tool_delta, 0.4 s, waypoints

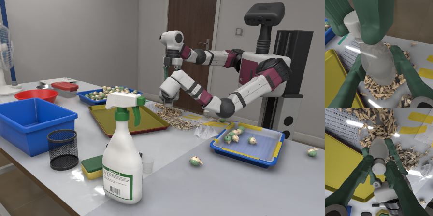R 51 236 1122, -3 100 -9, 76 -3 -64, 21. L 49 313 1119, 4 46 89, 100 3 -6, 40. Camera 402, 2 31 95, 100 -5 0

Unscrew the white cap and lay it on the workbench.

R500500500500500400479 L499500499500501500491
